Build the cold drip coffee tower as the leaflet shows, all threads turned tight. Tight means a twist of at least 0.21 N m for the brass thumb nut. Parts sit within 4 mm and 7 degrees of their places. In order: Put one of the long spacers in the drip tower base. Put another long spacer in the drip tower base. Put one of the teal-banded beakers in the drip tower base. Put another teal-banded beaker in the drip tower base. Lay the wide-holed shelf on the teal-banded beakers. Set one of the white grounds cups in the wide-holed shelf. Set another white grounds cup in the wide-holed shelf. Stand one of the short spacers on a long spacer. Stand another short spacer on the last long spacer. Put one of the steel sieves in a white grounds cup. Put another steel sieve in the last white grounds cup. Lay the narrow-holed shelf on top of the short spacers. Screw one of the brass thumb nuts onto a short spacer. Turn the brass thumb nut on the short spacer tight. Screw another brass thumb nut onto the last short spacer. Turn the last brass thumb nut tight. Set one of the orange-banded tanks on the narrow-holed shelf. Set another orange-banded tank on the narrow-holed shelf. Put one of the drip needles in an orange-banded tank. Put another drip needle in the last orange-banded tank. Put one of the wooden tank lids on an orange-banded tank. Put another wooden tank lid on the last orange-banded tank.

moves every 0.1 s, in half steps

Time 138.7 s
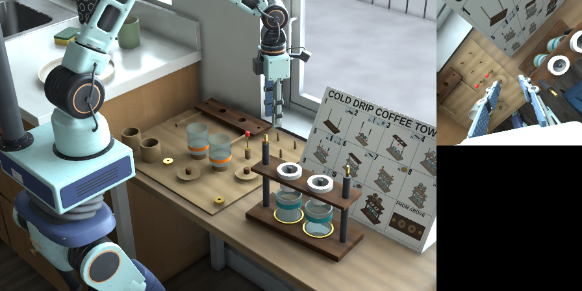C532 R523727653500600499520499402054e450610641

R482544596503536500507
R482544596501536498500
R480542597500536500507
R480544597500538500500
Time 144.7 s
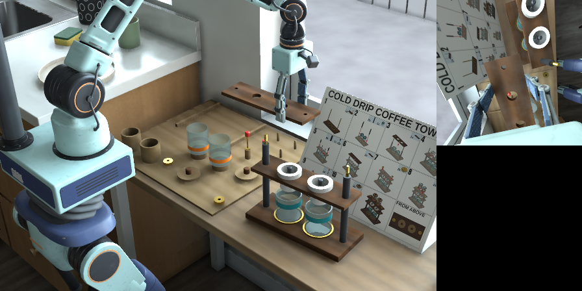C532 R537720645500600501432500426079e455616646

R536482395500498500500
R535482397
R533484396
R533486396498498499500
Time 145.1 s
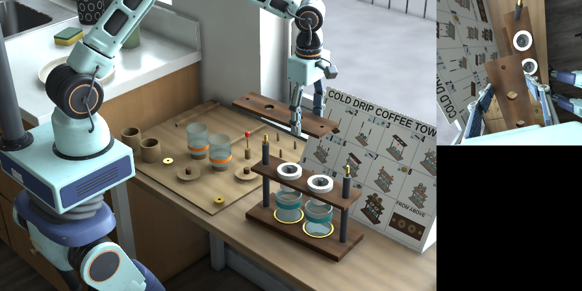C532 R544716622500600501433500426079e462617636

R534486394
R536488395500498500500
R535494400
R532502407
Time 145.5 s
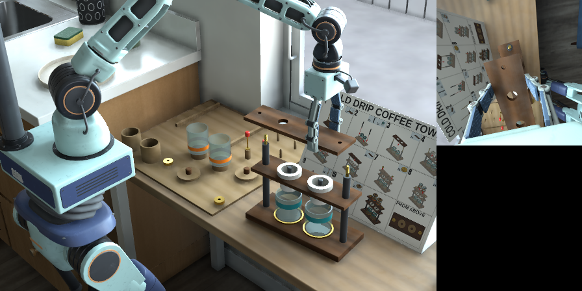C532 R552715599500600500434500425079e470620626

R523510431498498499500
R514516457
R506516479
R503512493
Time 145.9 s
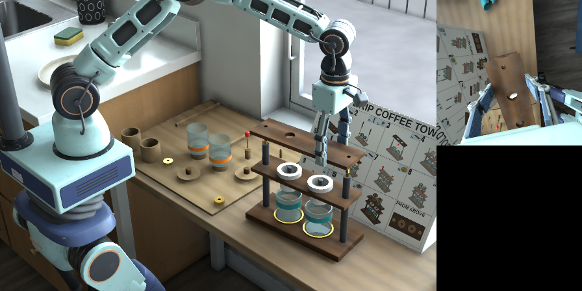C532 R554718590500600500435500424079e475624620

R501508498e505508504
R500504500e503506505
hold
hold
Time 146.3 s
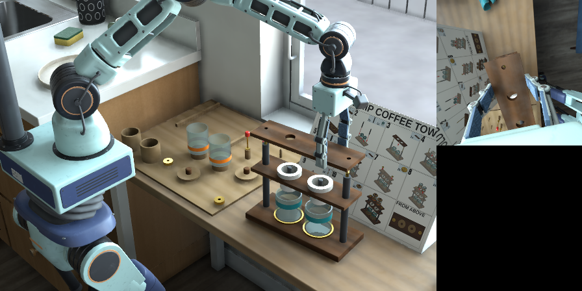C532 R555719590500600500435500424079e475625621

R500500500502500501500
hold
hold
hold
R499502502
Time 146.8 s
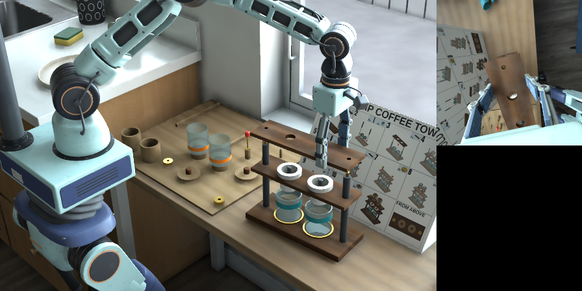C532 R555719590500600500435500424079e476625621

R497506500
R497510500
R499510502
R499510502
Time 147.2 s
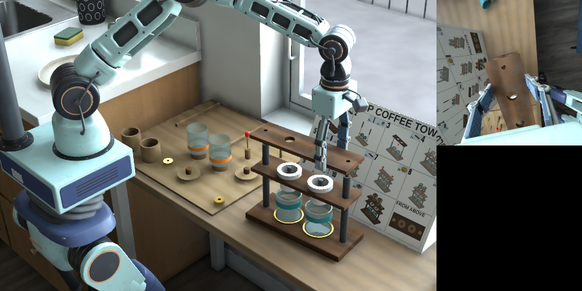C532 R554721590500600500435500424079e476625621

R499510502
R500510500
hold
hold
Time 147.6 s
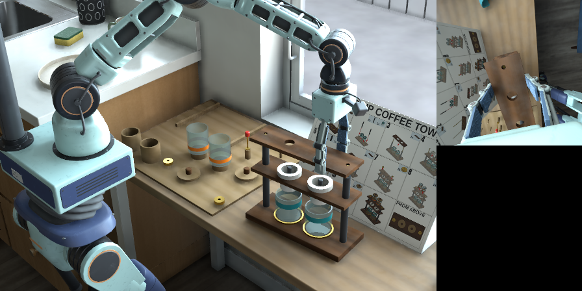C532 R554723591500600500435500424079e476626621

hold
R500510500
R500524500
R500526500
